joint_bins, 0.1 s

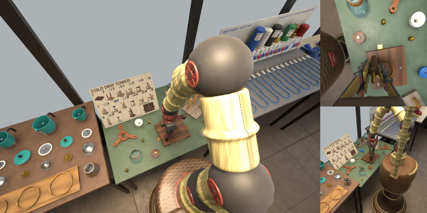R joints 5 -3 41 121 0 21 -88, 375 -29 134, 0 0 -100, 99 -12 0, 23. Torso joints 241. Base. Head -23 55. Camera 41 163 961, 53 -22 -82, -39 -92 0

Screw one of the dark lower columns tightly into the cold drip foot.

128 128 128 128 127 128 172 26 128 128 128 128 128 128
